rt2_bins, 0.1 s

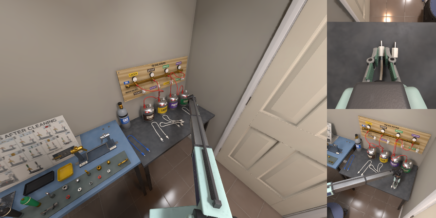R 949 -294 20, -48 -36 -80, -60 80 0, 15. Head -4 38. Camera 41 164 865, 78 -5 -62, -6 -100 0

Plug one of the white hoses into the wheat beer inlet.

0 128 128 130 128 128 128 254 128 128
